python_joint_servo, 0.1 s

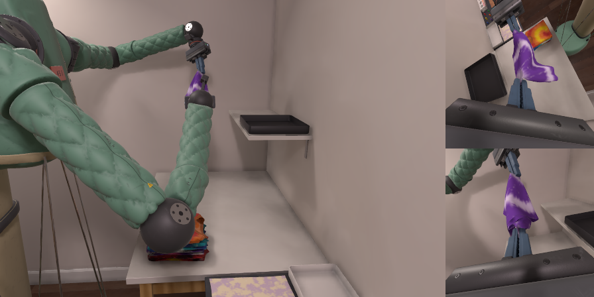R joints 44 21 -59 120 -114 34 -13, 593 241 1302, 10 99 -11, 99 -9 3, 2. L joints 69 82 -54 118 115 -80 82, 624 417 1413, 11 -52 -85, -68 58 -45, 2. Torso joints 934. Base. Camera 442 -1033 1472, 18 94 -27, 98 -19 2
right.servo_j([0.761, 0.371, -1.030, 2.098, -1.993, 0.586, -0.219])
right.gripper.move(0.002)
left.servo_j([1.203, 1.427, -0.941, 2.063, 2.013, -1.399, 1.432])
left.gripper.move(0.002)
torso.move(0.934)
base.move(0.000, 0.000, 0.000)

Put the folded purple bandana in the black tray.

right.servo_j([0.802, 0.372, -1.037, 2.115, -2.030, 0.695, -0.144])
right.gripper.move(0.000)
left.servo_j([1.172, 1.456, -0.956, 2.068, 2.024, -1.369, 1.460])
left.gripper.move(0.000)
